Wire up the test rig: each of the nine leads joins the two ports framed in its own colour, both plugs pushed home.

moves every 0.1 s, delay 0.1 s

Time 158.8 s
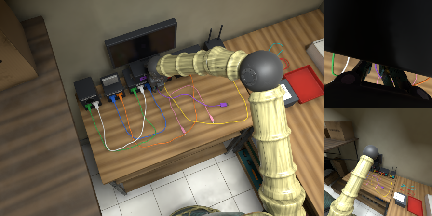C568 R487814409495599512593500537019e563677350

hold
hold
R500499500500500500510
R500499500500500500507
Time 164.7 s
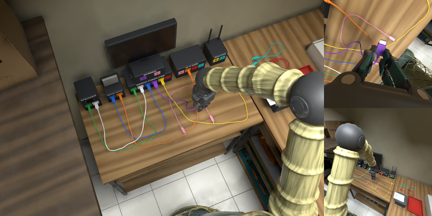C568 R531791374501600500567500426019e578641313

R454480478500474501500
R454480478499474500500e500499497
R453481480499473500500
R452486487499471501500
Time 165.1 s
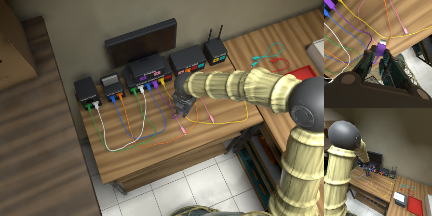C568 R514783365501600500588499453019e577640310

R450493494499470501500
R450503507499471501500
R453512520500473501500e483527539
R461521528500472501500
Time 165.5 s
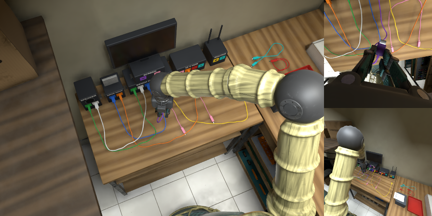C568 R493782365501600500600499495019e572645316

R472528532500472501500
R487529536500476501500
R497527540500482501500
R494516544501491501500e500529530
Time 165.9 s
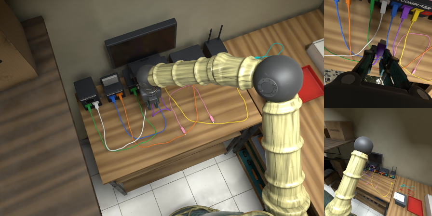C568 R483793380501600499594499533019e566659335

R487506544501497501500
R486501537
R490501526
R495500514
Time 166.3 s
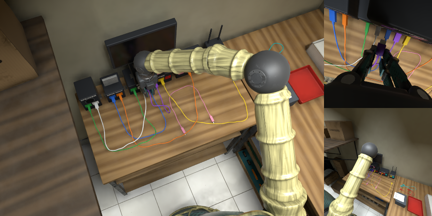C568 R478796396500600499592500538019e565671346

hold
hold
hold
R499499503
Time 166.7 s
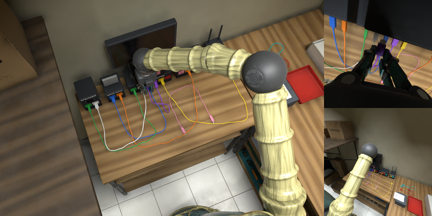C568 R477796398500600500593500538019e564672347

R498499506
R497500506
R497500506
R496499508
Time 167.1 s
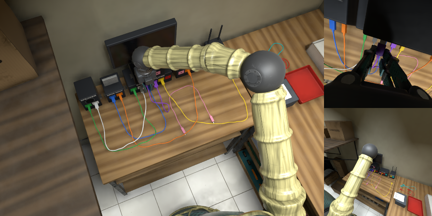C568 R476796401500600500593500538019e563673347

R496499510501500500500
R496500512502500501500
R495500512503500502500
R496500510
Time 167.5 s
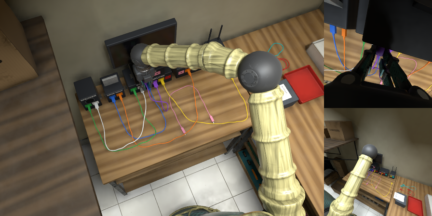C568 R475795403500600500593500538019e561675349

R497499509503500501500
R499499505502500500500
R500499501500500500500
R500499500
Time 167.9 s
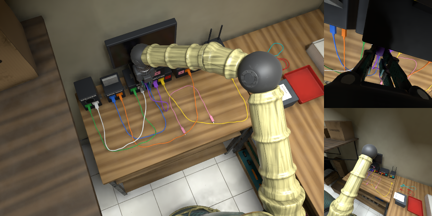C568 R475795403500600500593500538019e561675348

hold
hold
R500500500500500500510
R500500500500500500507
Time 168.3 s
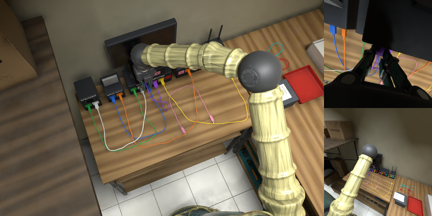C568 R475795403500600500593500538019e561675348

hold
hold
R500495499e504498500
R501487498e507494498
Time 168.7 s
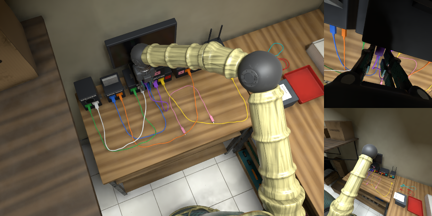C568 R475795403500600500593500538026e562675348

R509483495500500500494e512489494
R520485491e520484491
R534490490e530482492
R547494493e538483494
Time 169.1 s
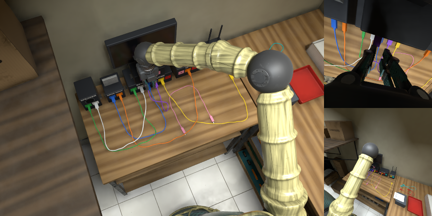C568 R481789401500600500593500538020e567670346

R553498498e542487495
R554501502e542491497
R553505507e540496499
R552507513e538500502
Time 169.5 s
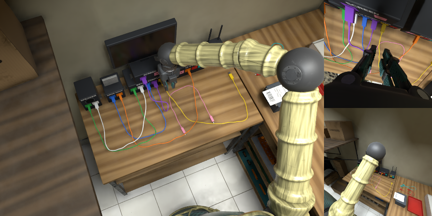C568 R507789401500600500593500538020e589664344

R551509516e536503503
R551509517e535504503
R550509517e534506503
R550509518e534507502
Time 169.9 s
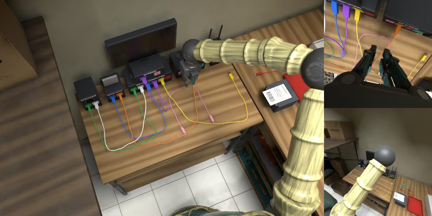C568 R526793407500600500593501538020e601665345

R549510518e533508502
R550511518e533509501
R550510517e533510500
R550509517e532510500
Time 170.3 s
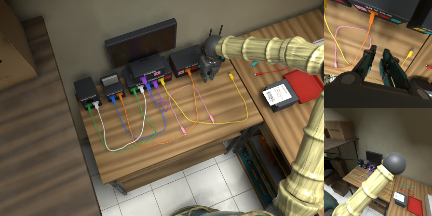C568 R551798416500600499593500538020e620671346

R550509518e532511499
R550509518e531512499
R549510518e530513499
R549509518e529513499
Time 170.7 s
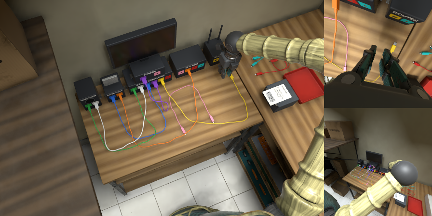C568 R571802423500600499593500538020e631675346

R550509518e529514498
R549509518501498500500
R548509520501487500500
R547509521500470500500
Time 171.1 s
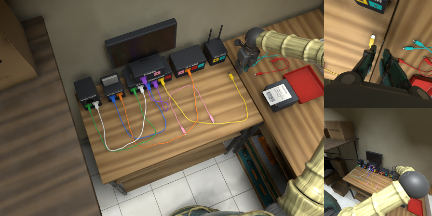C568 R595806432499600500589501545020e647684345

R544508521500458500500e537534501
R541507521501454500500e535535500
R537506520501454500500e528532500
R534505519501455499500e523529501
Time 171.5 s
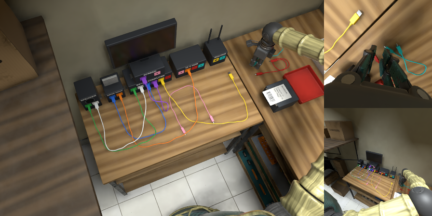C568 R611810440499600499551501586020e660695345

R534506519501455499500
R535506519501455500500
R534506518500457500500e517530500
R532506517500460500500e515529501
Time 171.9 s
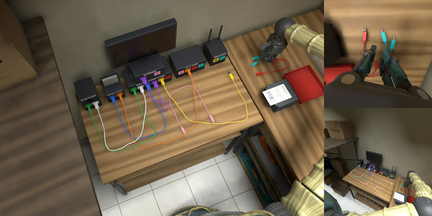C568 R627812448500600500486500599020e668707345

R531508517501468500500
R529509516501482500500
R523508512
R511503506
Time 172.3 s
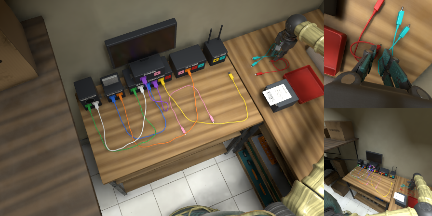C568 R641816455500600499450501587020e672717347

hold
hold
hold
hold
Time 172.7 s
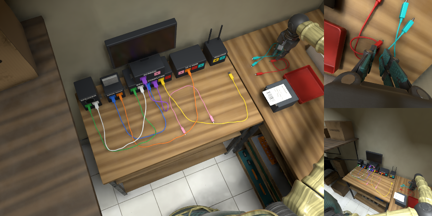C568 R642817456500600500451500587020e672718347

hold
hold
R495487497
R489476493500501500500
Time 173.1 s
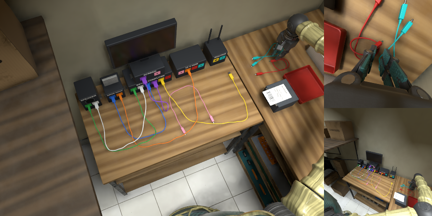C568 R642816456500600500451500587020e672718347

R481482484500506500500e506490490
R475498474500512500500
R471510468500515500500
R470512468500516500500
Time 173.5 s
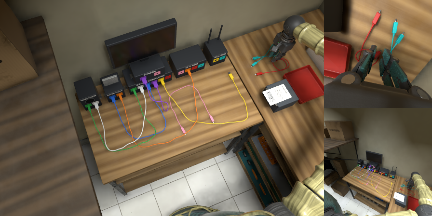C568 R633812448500600500462500592020e675714343

R474512471499514500500e503494495
R479510478499511500500e502497497
R488505488
hold
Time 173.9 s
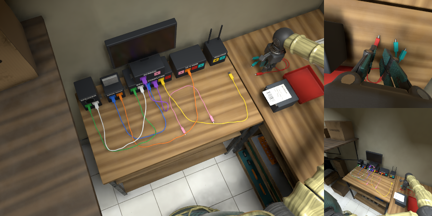C568 R623817437500600500479500598020e676711341

R499499499
hold
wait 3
R501510495500503500500
R502520492500505500500
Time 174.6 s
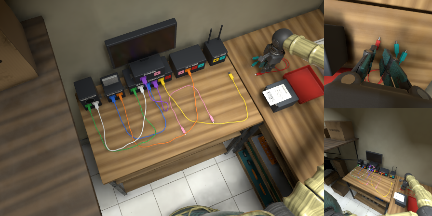C568 R622817437500600500480500598020e676711341

R502522494
R501516498
R499508499
R499502499
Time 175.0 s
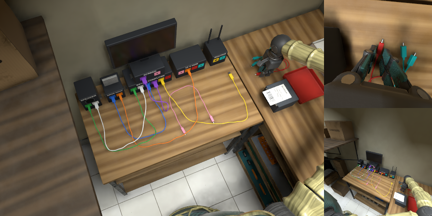C568 R623825435500600500484500599020e676713342

hold
R500500499500500500480
hold
hold
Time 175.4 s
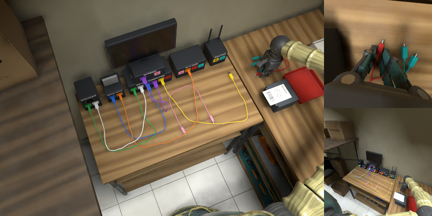C568 R623826435500600500484500599013e676713342

hold
hold
hold
R499484500
R498467501e504491492
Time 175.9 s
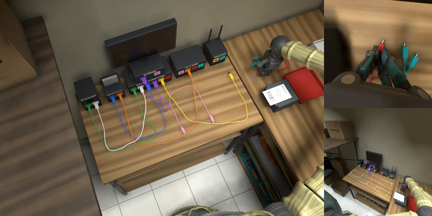C568 R623825435500600500484500599011e676713342

R497453503500503500500e503487491
R496448505500506500500e499483492
R495445508500507500500e495480494
R495445508500507499500e493480495
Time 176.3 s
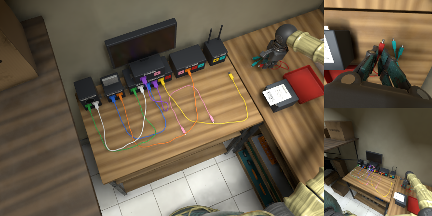C568 R622805436499600500489500599011e677707338

R495445508500507499500
R495446507500506500500
R495445507500506500500e490480496
R495446506499507500500e489481497
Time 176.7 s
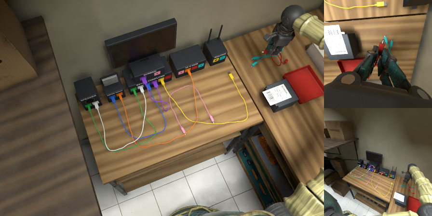C568 R620779440500600500500500600011e673696335

R495446506499508499500e487480498
R495445506500509499500
R495446505500509500500
R495446505500509500500
